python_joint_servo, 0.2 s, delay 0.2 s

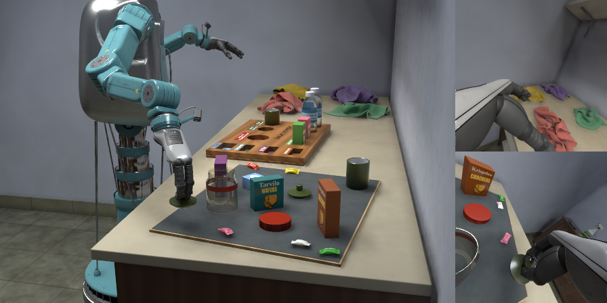R joints -22 61 49 56 43 -55 29, 206 -849 87, 0 0 -100, 24 -97 0, 6, tips 16 35 124, 24 59 125, 6 54 124. L joints -25 46 38 138 33 -58 97, 429 430 247, 71 -41 -57, -50 -86 0, 96, tips 15 12 123, 21 -106 124, 4 -106 125. Torso joints 323. Base. Camera 245 -1906 484, 6 96 -28, 100 -7 -2
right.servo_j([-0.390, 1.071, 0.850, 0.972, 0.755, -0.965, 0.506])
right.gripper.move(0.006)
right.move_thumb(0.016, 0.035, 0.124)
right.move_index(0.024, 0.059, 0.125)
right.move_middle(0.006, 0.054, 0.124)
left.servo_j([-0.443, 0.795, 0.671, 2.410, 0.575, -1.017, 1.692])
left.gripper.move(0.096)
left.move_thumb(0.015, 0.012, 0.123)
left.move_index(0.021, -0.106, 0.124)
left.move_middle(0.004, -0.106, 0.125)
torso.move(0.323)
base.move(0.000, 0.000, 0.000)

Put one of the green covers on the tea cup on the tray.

right.servo_j([-0.563, 0.990, 1.090, 1.370, 0.765, -1.189, 0.491])
right.gripper.move(0.000)
right.move_thumb(0.017, 0.048, 0.119)
right.move_index(0.023, 0.050, 0.122)
right.move_middle(0.006, 0.049, 0.122)
